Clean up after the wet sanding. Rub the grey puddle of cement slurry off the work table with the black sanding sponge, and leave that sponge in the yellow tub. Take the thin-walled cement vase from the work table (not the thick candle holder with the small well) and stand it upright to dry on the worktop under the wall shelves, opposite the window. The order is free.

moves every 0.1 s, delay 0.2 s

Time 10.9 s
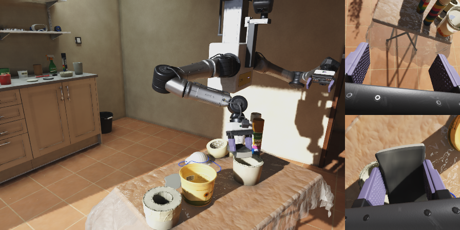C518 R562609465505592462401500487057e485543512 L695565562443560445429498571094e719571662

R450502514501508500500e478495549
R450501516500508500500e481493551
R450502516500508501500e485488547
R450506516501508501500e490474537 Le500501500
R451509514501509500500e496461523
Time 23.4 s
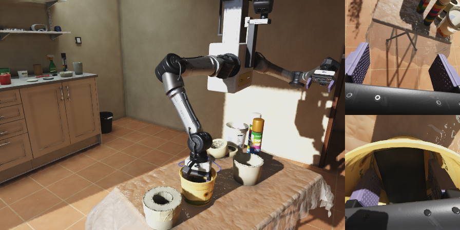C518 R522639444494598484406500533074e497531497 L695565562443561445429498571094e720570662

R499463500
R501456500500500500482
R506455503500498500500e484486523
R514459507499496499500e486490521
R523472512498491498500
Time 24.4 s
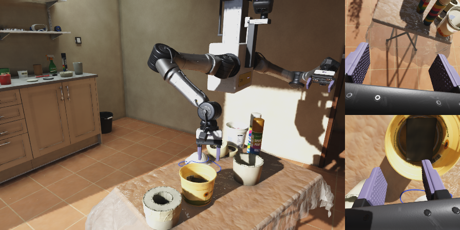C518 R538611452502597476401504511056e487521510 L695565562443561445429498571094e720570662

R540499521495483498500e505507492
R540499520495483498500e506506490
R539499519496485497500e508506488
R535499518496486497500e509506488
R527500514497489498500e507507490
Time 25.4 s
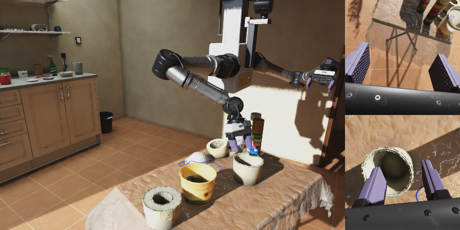C518 R571610469521592468407509465056e492527502 L695565562443561445429498571094e720570662

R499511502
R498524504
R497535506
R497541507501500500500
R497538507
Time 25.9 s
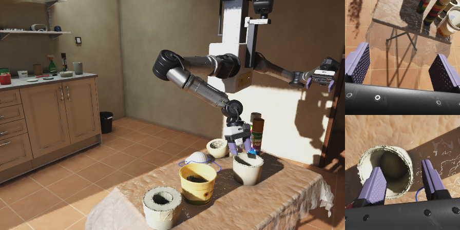C518 R570617470521592468407509465056e495529499 L695565562443561445429498571094e720570662

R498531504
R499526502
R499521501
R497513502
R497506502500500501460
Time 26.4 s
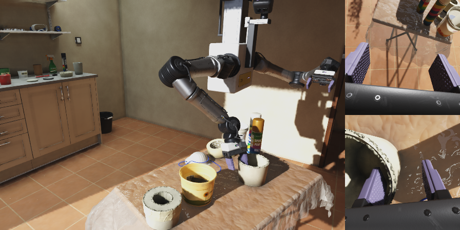C518 R570635472522593469407510465057e502535491 L695565562443561445429498571094e720570662

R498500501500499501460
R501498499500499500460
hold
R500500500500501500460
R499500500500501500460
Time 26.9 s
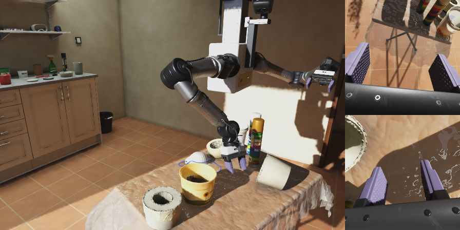C518 R569637473521593469407510464045e503535491 L695565562443560445429498571094e720570662

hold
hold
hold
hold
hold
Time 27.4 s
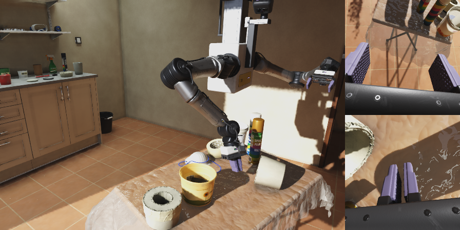C518 R569637473521593469407510465000e503535491 L695565562443561445429498571094e720570662

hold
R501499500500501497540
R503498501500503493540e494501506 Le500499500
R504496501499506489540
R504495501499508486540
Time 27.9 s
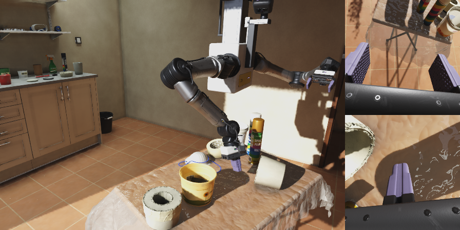C518 R570637473524592469407513466000e501536492 L695565562443561445429498571094e720570662

R504494502500508485540
R505493502500508484540
R505493501499508483532e490501509
R505493501499508484500e492502508 Le500500500
R504493501499509484500e491505510 Le500500501
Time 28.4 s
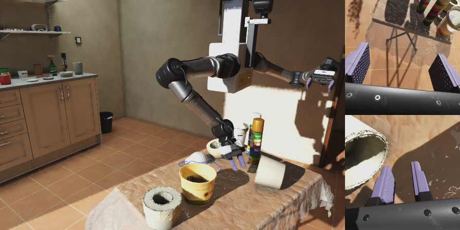C518 R572633473543582463410538479037e496536497 L695565562443561445429498571094e720570662

R504493501499509483500e491507511
R504493501500508484500e492509511
R504493501500508484500e492508510
R504492501499509484500e494508508
R504492501499509483500e499506502
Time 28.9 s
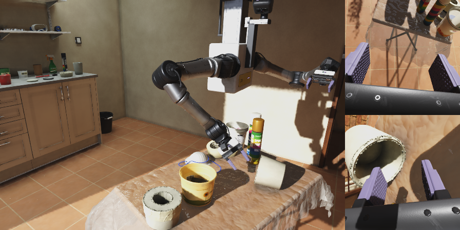C518 R575630474559566454423563492056e491540502 L695565562443561445429498571094e720570662

R504493501499508483500e508501491
R504493500500508484500e515497483
R504492500500508484500e518496480
R504492501499508483500e520498479
R503492501499509483500e521501479
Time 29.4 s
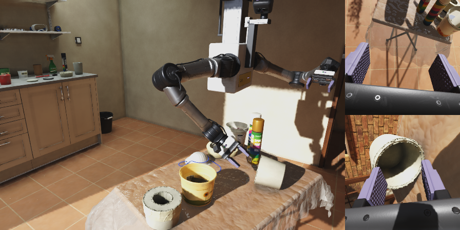C518 R577626474568545443446584502056e496540497 L695565562443561445429498571094e720570662

R503492500500509484500e522503480
R503493500500508485500e521505482
R502494500499507487500e519506483
R501496500499505490500
R501498501500504494500
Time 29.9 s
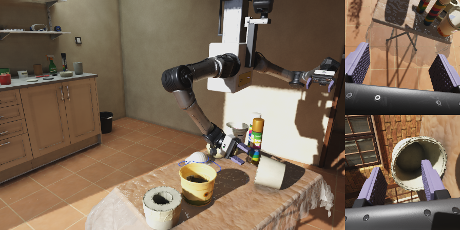C518 R578621475569524432474596508056e507542487 L695565562443561445429498571094e720570662

R500499500500502497500
R500500500
hold
hold
R511501497
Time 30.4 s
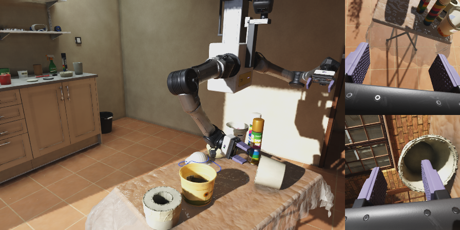C518 R578620475568518429483598508056e510543486 L695565562443561445429498571094e720570662

R523502493500501500500
R533503489e521511489
R537503488500501500500e521513489
R530503490500501500500e518512492
R524502491e514509494
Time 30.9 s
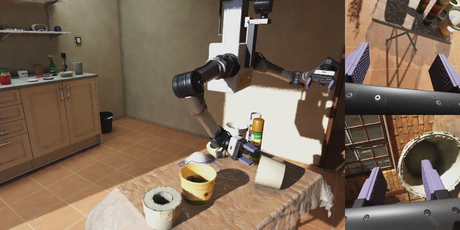C518 R589621471567518428483598508056e518548481 L695565562443561445429498571094e720570662

R519503491e510508496
R517502492
R509500495
R503499499
hold
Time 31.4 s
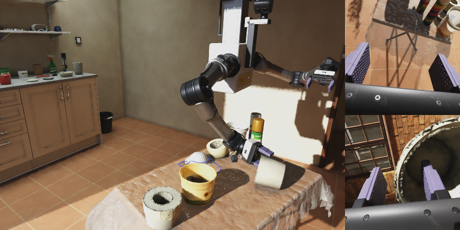C518 R601623466566517427483598508056e523551479 L695565562443561445429498571094e720570662

R500501500500500500460
R500501500500500500460
R500500500500500500460
hold
R500500500500500500460
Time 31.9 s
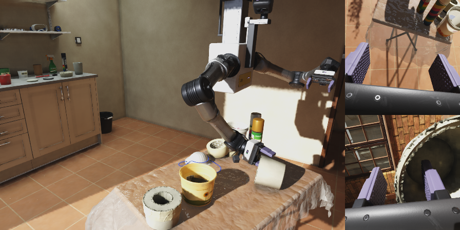C518 R601623466566517427483598508052e524551478 L695565562443561445429498571094e720570662

R500500500500500500461
hold
hold
hold
hold
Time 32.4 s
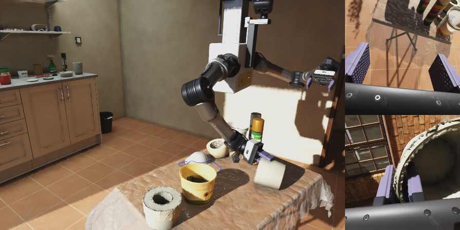C518 R601623467566518427483598509014e524551478 L695565562443561445429498571094e720570662

hold
hold
hold
hold
R500497499
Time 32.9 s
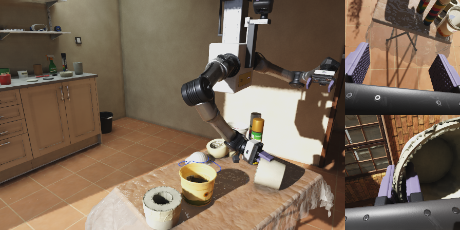C518 R601623467566518427483598509014e524551478 L695565562443561445429498571094e720570662

hold
R500497499
hold
hold
hold
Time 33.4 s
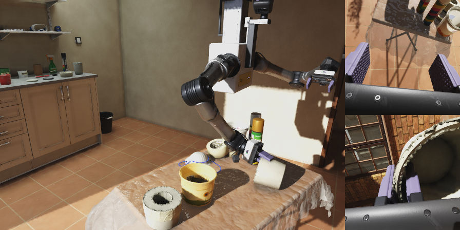C518 R601623466566518427483598509014e523551479 L695565562443561445429498571094e720570662

R500492499501500503500
R500484498503500507500
R498480498504500508500
R497478498504500508500
R496478498504500509500
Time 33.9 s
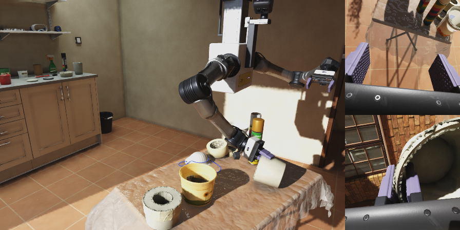C518 R601619466564526428475596513014e517546481 L695565562443561445429498571094e720570662

R495479498504500509500
R494479497504499510500
R492478496504497512500
R489478495504496513500
R488478494504496513500
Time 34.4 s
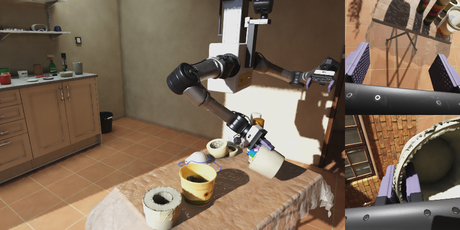C518 R598608465558546432456587521014e505537489 L695565562443561445429498571094e720570662

R487478494504496514500
R486478494504496514500
R486479495504496514500
R486479494504496514500
R486479493504496515500
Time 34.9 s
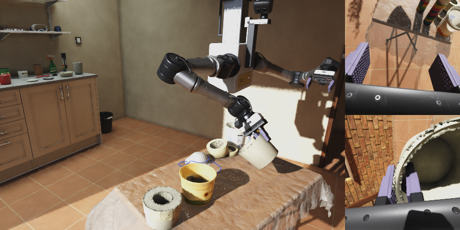C518 R591597463547566442432570524014e497528497 L695565562443560445429498571094e720570662

R485478493504496515500
R485478494504496515500e496488507
R485479494505496515500
R485479493505496515500
R484479493504496515500
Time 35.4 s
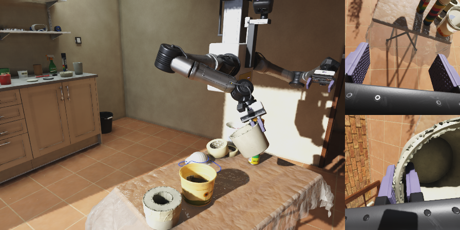C518 R583585460530582452414545523014e494519501 L695565562443561445429498571094e720570662

R484478493504497515500
R484478493505497516500
R484479493505496516500
R484478493505496516500
R484478493504497515500
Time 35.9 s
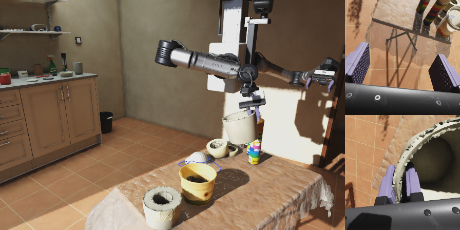C518 R575574457509592462403517519014e495515501 L695565562443561445429498571094e720570662

R485480494504497514500
R489485495503498511500
R492490496502499508500
R495494498501499505500
hold
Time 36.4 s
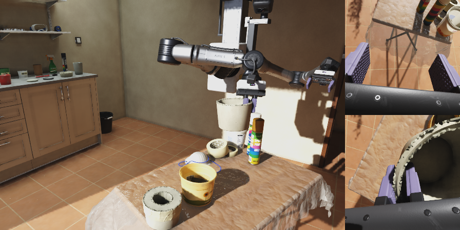C518 R568565455490595469401494514014e497515499 L695565562443561445429498571094e720570662

R499498499500500502500
hold
R500498499500501502500
B499500499
R499498500500500502500 B497500497
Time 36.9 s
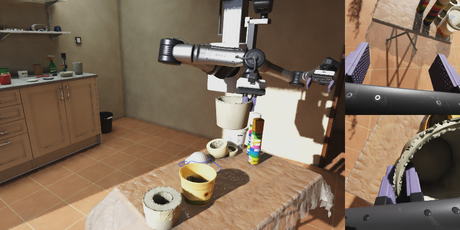C518 R567564454488595470401492513014e498515499 L695565562443561445429498571094e720570662

B494500494
B492500492
B489500490
B487500488
B485500486
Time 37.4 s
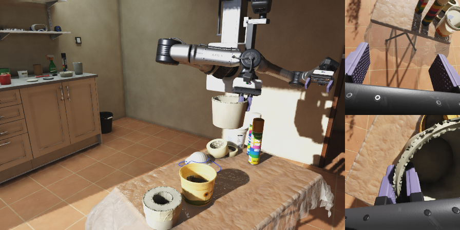C518 R562564456487594470402491515014e492515503 L691565562442561446431498572094e718570661

B482499484
B479499481
B477499479
B474498477
B472497476
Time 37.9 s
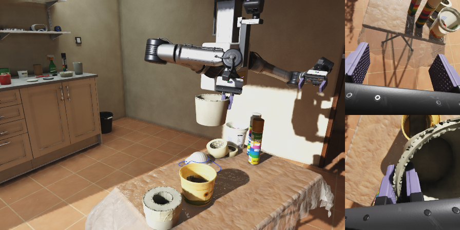C518 R544564464485594471403491521014e476515516 L680565561438561450436498576094e712570659

B469496473
R499497500 B466496471
B463495470
B461493468
B459492466
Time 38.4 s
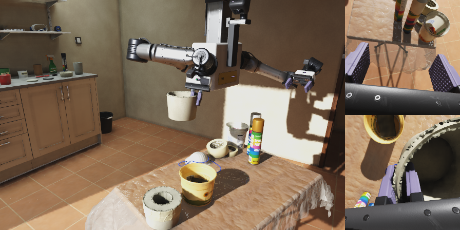C518 R514564478482594472405491531014e451515538 L659565561434561456444498583094e700570655

B456490465
R499498500501500502500 B453488464
Re500504499 B451486462
B449484460
B447482458
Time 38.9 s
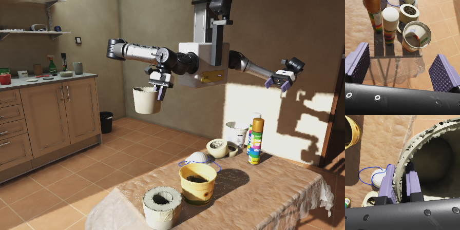C518 R474564501478594476410491543014e418515569 L629565564428561465455498589094e681570651

B445479457
B443476457
B442473456
B441470455
B441468454
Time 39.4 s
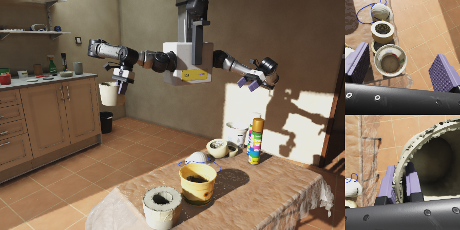C518 R425564533475594479419491557014e380515609 L588565570424561478470498595094e653570647

B440465453
B440462452
B441459452
B441455451
B442453451
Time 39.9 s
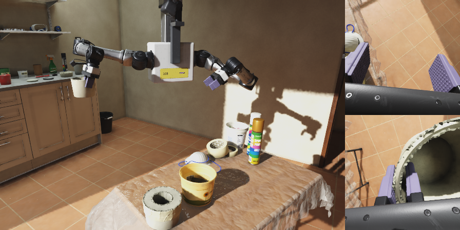C518 R371564575471594484430491571014e340515658 L538565582421561492488498599094e615570645

B444451451
B446448451
B447447451
B449445451
B453442451
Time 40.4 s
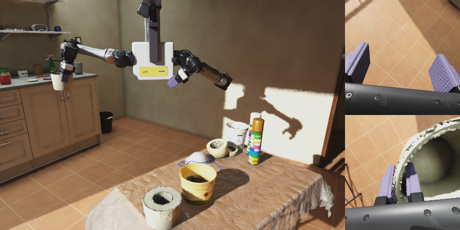C518 R318564623469594490445491583014e302515710 L483565598421561507507498600094e570570646

B455441451
B457441452
B460440452
B463440453
R500497500501500501500 B466440454
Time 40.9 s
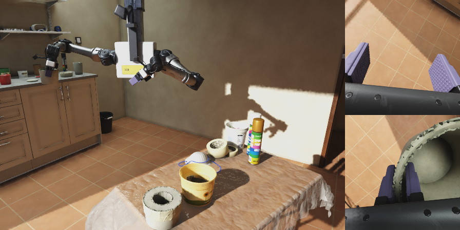C518 R270564674467594496461491592014e271515762 L428565619423561521526498597094e522570648

B470441454
R500498500 B473442455
B475443456
B478444457
B481445458
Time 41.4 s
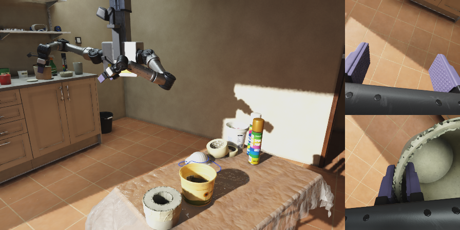C518 R232564723467594501478491597014e248515808 L377565641428561535542498591094e475570653

B484447460
B486449461
B488452462
B490455464
B492457465
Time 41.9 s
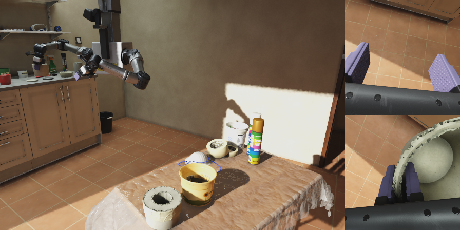C518 R203564767468594507494491599014e232515847 L334565663435561545556498583094e433570658

B494459467
B495462469
B496465471
B498467472
B499470474
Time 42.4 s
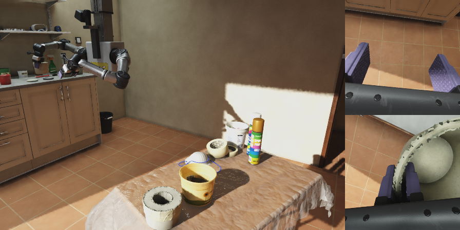C518 R185564801469594511507491599014e224515876 L301565681441561553566498575094e400570664

B499473476
B499475478
B500478480
B501481483
B501484485
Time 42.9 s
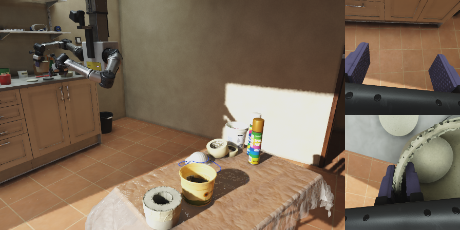C518 R174564825470594514516491598014e220515895 L279565695446561559573498569094e376570668

B500486487
B500488489
B501490491
B501493493
B500496495
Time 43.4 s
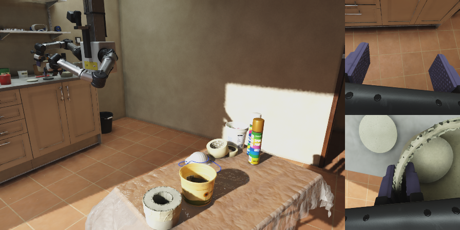C518 R169564838471594515521491597014e219515905 L267565703449561561576498565094e364570670

B500498498
hold
hold
hold
hold
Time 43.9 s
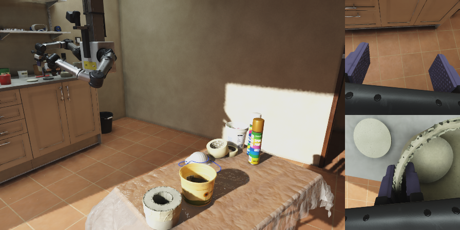C518 R168564841471594516522491597014e219515906 L264565704450561562577498564094e362570670

hold
hold
R498498500
R488498501501499500500
R475499502501498499500
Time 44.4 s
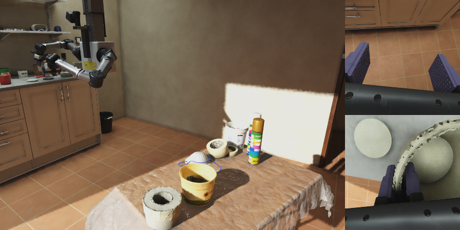C518 R168564841471594516522491597014e218515906 L264565704450561562577498564094e362570670

R461500503502496499500
R451501503502495500500
R447501503501496500500
R446501504501496499500
R446502504501495500500
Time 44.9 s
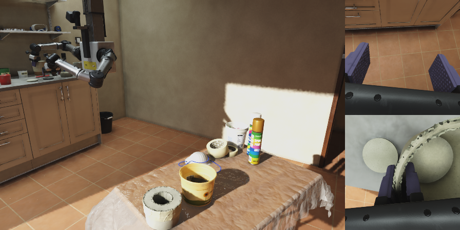C518 R149566842471595514515490598014e210522900 L264565704450561562577498564094e362570670

R446504504501495500500
R450511503502496500500
R456519503502496500500
R465526502
R473530502
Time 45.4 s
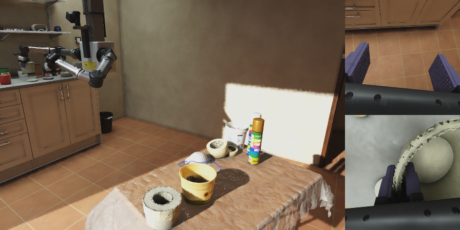C518 R121571844471595511506490599014e197539886 L264565704450561562577498564094e362570670

R483527502
R490521501
R495509501
R498501501
hold
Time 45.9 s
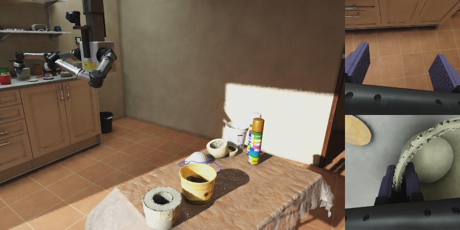C518 R110586844471595511505490599014e194546880 L264565704450561562577498564094e362570670

hold
R500497500
hold
hold
hold
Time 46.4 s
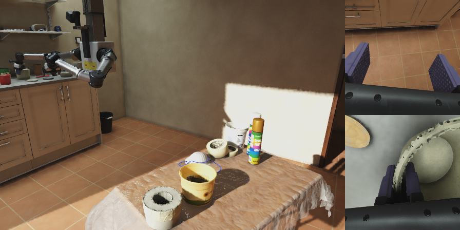C518 R110586844471595511505490599014e194546880 L264565704450561562577498564094e362570670

hold
R500499500
R500501500
R500503500
R499504500
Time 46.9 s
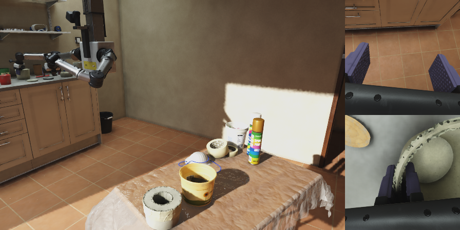C518 R110587844471595511505490599014e194546880 L264565704450561562577498564094e362570670

R500497500
R500497500
hold
hold
hold
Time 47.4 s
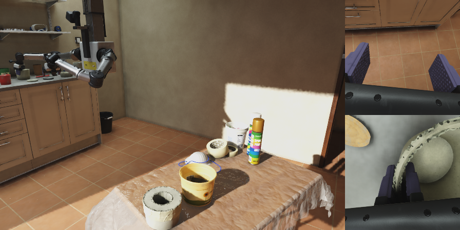C518 R110587844471595511505490599014e194546880 L264565704450561562577498564094e362570670

hold
R499500500500500500532
hold
hold
hold
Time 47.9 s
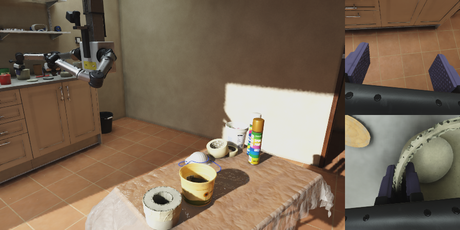C518 R110587844471595510505491599014e194546880 L264565704450561562577498564094e362570670

hold
R500500500
hold
hold
hold
